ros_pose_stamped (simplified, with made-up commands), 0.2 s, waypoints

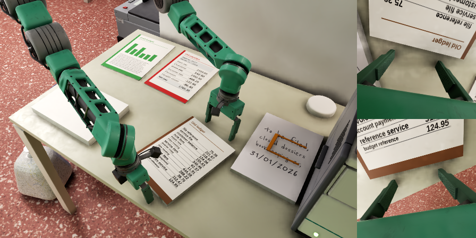R 538 -288 18, 1 12 -99, 100 -9 0, 104. L 569 66 17, -1 -12 -99, -100 9 0, 104. Base. Camera 940 -538 801, -47 50 -73, 72 69 0
right_pose: {position: {x: 0.5376, y: -0.2879, z: 0.0179}, orientation: {x: -0.736, y: -0.674, z: -0.046, w: 0.042}}
right_gripper: {position: 0.1040}
left_pose: {position: {x: 0.5688, y: 0.0663, z: 0.0173}, orientation: {x: 0.673, y: -0.737, z: 0.041, w: 0.045}}
left_gripper: {position: 0.1040}
base: {forward: 0.0000, left: 0.0000, turn_left: 0.000}

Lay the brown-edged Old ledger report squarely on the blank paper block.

right_pose: {position: {x: 0.5386, y: -0.2765, z: 0.0166}, orientation: {x: -0.736, y: -0.674, z: -0.047, w: 0.041}}
left_pose: {position: {x: 0.5675, y: 0.0548, z: 0.0160}, orientation: {x: 0.673, y: -0.737, z: 0.042, w: 0.044}}
base: {forward: -0.0001, left: 0.0000, turn_left: 0.000}
